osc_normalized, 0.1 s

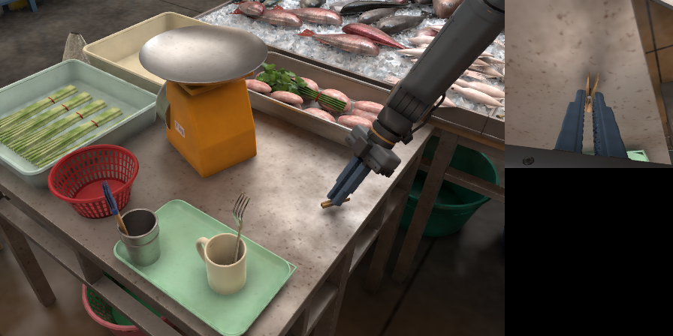R 476 257 30, -12 51 -85, -97 -23 0, 11. Camera -222 556 752, 75 -11 -65, -14 -99 0

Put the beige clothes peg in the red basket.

[-0.011, 0.120, 0.057, -0.008, 0.002, -0.024, 1.00]
